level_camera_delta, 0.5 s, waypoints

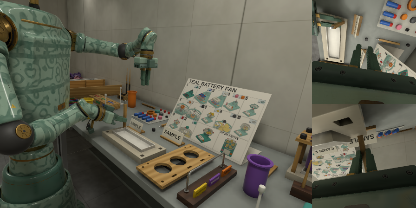R -133 324 870, 69 37 63, -67 0 74, 11. L -43 154 940, 0 100 0, 73 0 68, 15. Base. Camera 395, 2 26 96, 100 -7 0

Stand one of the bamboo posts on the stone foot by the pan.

R501508500499500501490 L502500501502503499504 B500500500
